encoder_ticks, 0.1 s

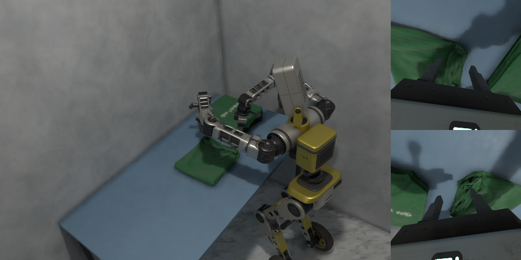R joints 108 9 -99 99 -81 74 44, 392 64 134, 14 13 -98, -71 70 -1, 66. L joints 102 21 -104 58 -79 93 -133, 566 178 124, -4 9 -100, 20 -98 -9, 67. Torso joints 330. Base. Camera -780 1134 1404, 66 -43 -61, -62 -77 -13
3282,2146,924,3175,1130,2891,2551,66,3205,2289,870,2711,1155,3104,537,67,330,0,0,2048

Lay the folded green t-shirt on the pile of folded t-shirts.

3268,2119,910,3172,1113,2864,2681,67,3189,2274,865,2694,1149,3095,534,67,330,0,0,2048
